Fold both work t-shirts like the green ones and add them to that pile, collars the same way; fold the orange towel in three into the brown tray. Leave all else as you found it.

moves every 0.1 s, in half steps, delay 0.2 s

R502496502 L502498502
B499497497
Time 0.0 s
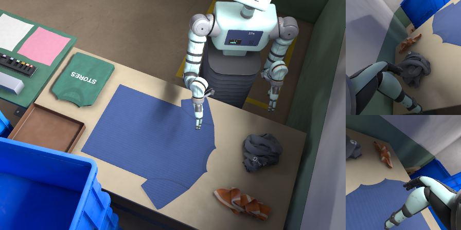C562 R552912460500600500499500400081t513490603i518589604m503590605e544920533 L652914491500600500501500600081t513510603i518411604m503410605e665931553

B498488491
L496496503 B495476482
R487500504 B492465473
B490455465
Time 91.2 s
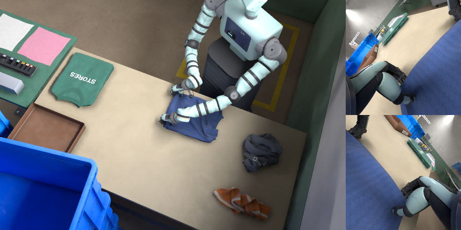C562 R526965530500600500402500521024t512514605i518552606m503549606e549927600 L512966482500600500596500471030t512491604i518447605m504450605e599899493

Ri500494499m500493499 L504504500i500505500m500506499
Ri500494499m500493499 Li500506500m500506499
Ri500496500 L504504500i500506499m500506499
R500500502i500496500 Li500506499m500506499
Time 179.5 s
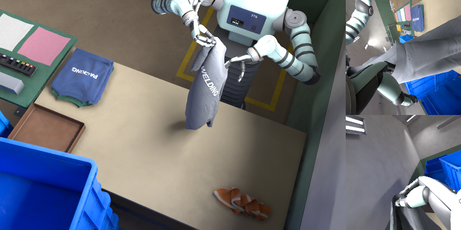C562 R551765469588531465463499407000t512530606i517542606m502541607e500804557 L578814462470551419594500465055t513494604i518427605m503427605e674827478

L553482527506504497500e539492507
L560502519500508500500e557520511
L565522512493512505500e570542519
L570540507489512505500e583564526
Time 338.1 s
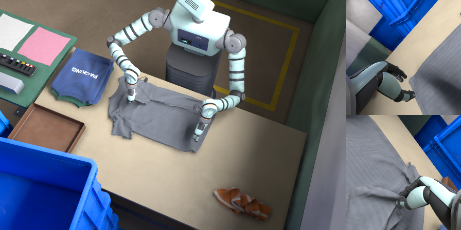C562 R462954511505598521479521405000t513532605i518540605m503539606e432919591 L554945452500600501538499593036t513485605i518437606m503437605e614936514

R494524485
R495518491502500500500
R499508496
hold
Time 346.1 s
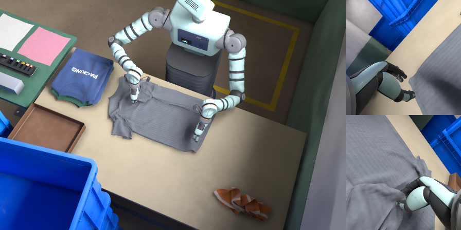C562 R466962520505597525480526405012t513528604i518551605m503554607e433923596 L554945452500600501538499593036t513485605i518437606m503437605e614936514

Ri500502500
hold
Ri500499500
hold
hold
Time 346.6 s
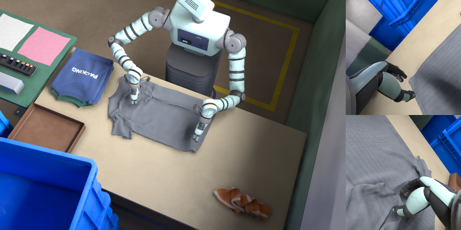C562 R466962520505597525480526405034t513516605i518562605m503563605e433923596 L554945452500600501538499593036t513485605i518437606m503437605e614936514

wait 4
R500484500 Lt500499500i500501500m500501500
R498470498498500502500e497494494 L500500500
R498458498496502501500 L500502500
R497450496494504501500 L500502500
R493446491492504501500 L498502498498500500500
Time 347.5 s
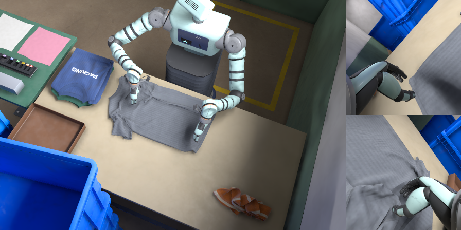C562 R465959519505597525480525405034t513516605i518562605m503563605e432922595 L554945452500600501538499593034t513484605i518437606m503437605e614936514

R492448485492504501500 L499504496
R488464480492504501500 L499506494
R485482474492504503500 L499508494
R482492466494506503500 L499506494
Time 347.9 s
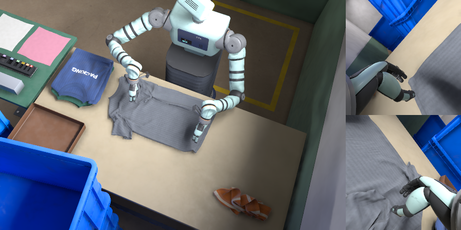C562 R464948517505598519477520405034t513516605i518562605m503563605e430917593 L554947451500600500538500593034t513484605i518437606m503438605e614937514

R477498457494506503500 L499504492
R472502446492506503500 L497504492
R469504440492506503500e522516466 L497506492
R466506433492506503500 L497506492
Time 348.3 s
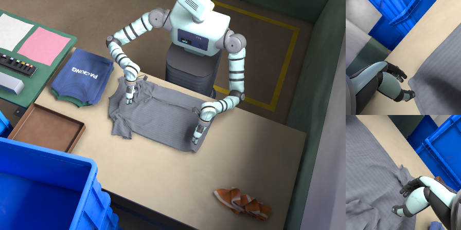C562 R459946507503599513472513405034t513516605i518562605m503563605e432917588 L553949449500600500538500593034t513484605i518437606m503438605e613936513

R464506431492506503500 L499506492
R464508431492506503500 L499506492
R466510433492506503500 L497508490
R469510438489506505500 L497510490
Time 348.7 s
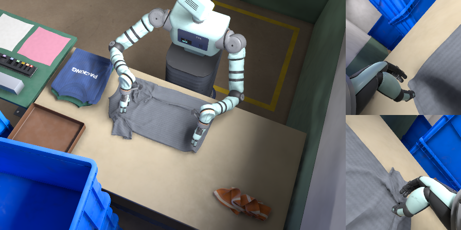C562 R452948494503600508468509406034t513516605i518562605m503563605e436919581 L552951447500600500538500593034t513484605i518438606m503438605e613936513

R471512442489506505500 L499512492
R474516450 L497514492
R481520459496502503500 L497518492
R484530466496502501500 L497526494
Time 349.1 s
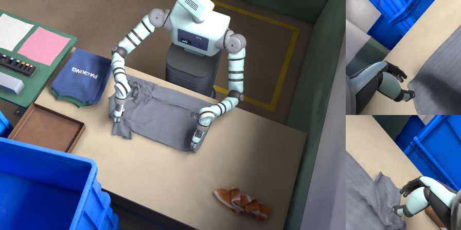C562 R444951479501600502464503407034t513516605i518562605m503563605e441918573 L551954444500600500538500593034t513484605i518438606m503438605e612935513

R487540472 L497532494
R491540479 L497530494
R494536483 L499528496
R495530489 L500522498
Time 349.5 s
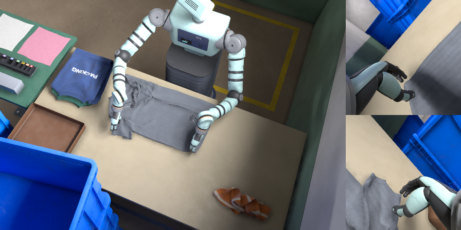C562 R440958471501600501463501407034t513516605i518562605m503563605e446918566 L550960442500600500538500593034t513484605i518438606m503438605e611936513

R497520494 L500516500
R498508498
L500500502
hold
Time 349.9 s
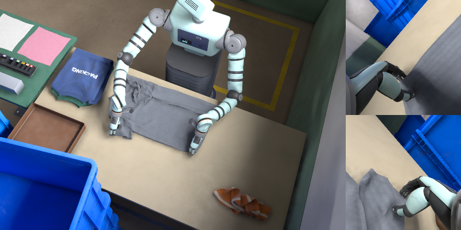C562 R439966467500600501463501407034t513516605i518562605m503563605e450919563 L550966441500600500538500593034t513484605i518438606m503438605e611937514

R501498504
hold
hold
hold
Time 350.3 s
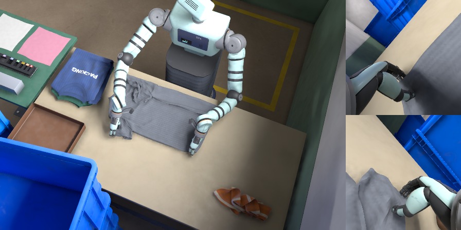C562 R439966467500600500463500407034t513516605i518562605m503563605e450919563 L550966441500600500538500593034t513484605i518438606m503438605e611937514

L500494500
hold
L500496502
hold
R502496502
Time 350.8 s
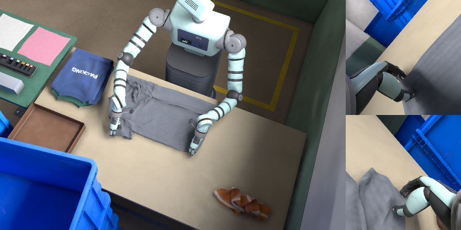C562 R439966467500600500463500407034t513516605i518562605m503563605e450919563 L550966441500600500538500593034t513484605i518438606m503438605e610937514

R502498502 L500498502
R502500502 L500502502
R502502502 L502504502
R500502502 L502504502
L500504502
L500506500
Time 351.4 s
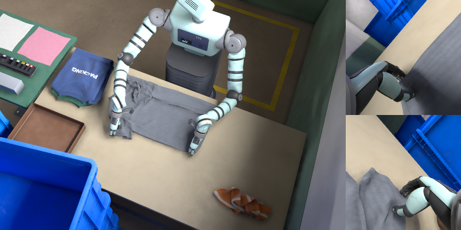C562 R439967467500600500463500407034t513516605i518562605m503563605e450919563 L550967441500600500538500593034t513484605i518438606m503438605e610937514

R500502502 L500508500
Lt500499499
L502506500
R502504500 L502504500
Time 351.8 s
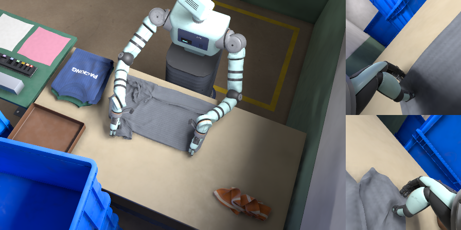C562 R439967467500600500463500407034t513516604i518562605m503563605e451919563 L550967441500600500538500593034t513484605i518438606m503438605e610937514

Lt500499500
R500504502
Rm500499500
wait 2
Rt500505500i500495500m500495500 Lt500495501i500506500m500505500
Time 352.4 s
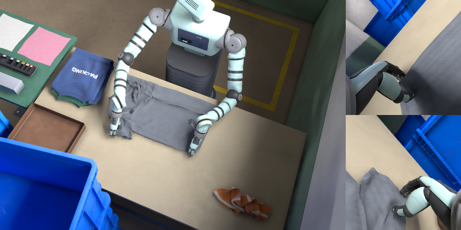C562 R439967467500600500463501407034t512516604i518562605m503562605e451919562 L550967441500600500538500593034t513484604i518438606m503438605e610937514

hold
R500502502i500495500m500495500 Lt500496500i500506500m500505500
Rt500505500i500495500m500495500 Lt500494500i500506500m500505500
R500504500t500505500i500495500m500495500 Lt500494500i500506500m500505500
Ri500495500m500495500 Li500506500m500505500
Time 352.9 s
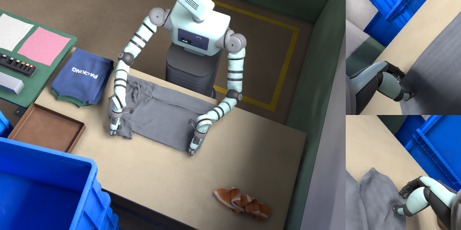C562 R439967467500600500463501407026t512519605i518557605m503557605e451919562 L550967441500600500538500593027t512482605i518444606m503443605e610937514

R500504502t501505500i500495500m500495500 Lt500494500i500506500m500505500
Rt501506500i500495500m500495500 Lt500493499i500506499m500505500
Ri500495500m500495500 Lt500493499i500507499m500505500
Rt500506500i500494500m500495500 L502506500t501493500i500506500m500505500
